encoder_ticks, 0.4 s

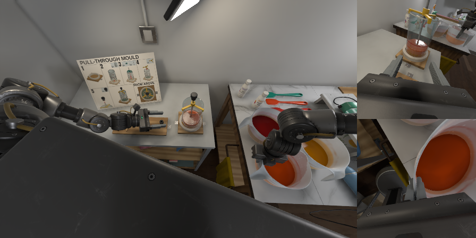R joints 91 29 -129 123 -66 -19 -6, 385 -276 88, 1 -16 -99, 13 -98 16, 4. L joints 45 67 -110 116 28 6 -134, 411 232 114, 56 -77 -31, -81 -58 0, 70. Torso joints 884. Base. Head 21 59. Camera 114 24 704, 48 19 -86, 36 -93 0
3088,2380,583,3450,1300,1829,1977,4,2562,2809,794,3364,2361,2111,528,70,884,0,0,2048,2290,2720

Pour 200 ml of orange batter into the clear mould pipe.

3081,2370,590,3448,1278,1827,1994,0,2562,2811,794,3366,2361,2111,528,70,884,0,0,2048,2291,2718
